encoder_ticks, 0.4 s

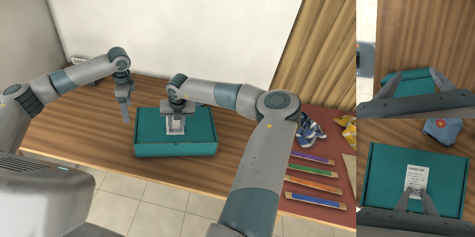R joints 103 18 -111 89 -86 67 53, 687 -42 101, 17 5 -98, 29 -96 0, 35. L joints 83 29 -74 83 80 -101 -21, 698 177 134, 4 1 -100, 96 28 4, 96. Torso joints 648. Base. Camera 12 -185 840, 70 14 -70, 23 -97 3
3219,2251,785,3057,1073,2811,2650,35,2997,2375,1210,2996,2963,896,1808,96,648,0,0,2048

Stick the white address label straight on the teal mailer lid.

3217,2258,782,3077,1071,2809,2663,35,2998,2375,1210,2995,2963,896,1807,96,648,0,0,2048
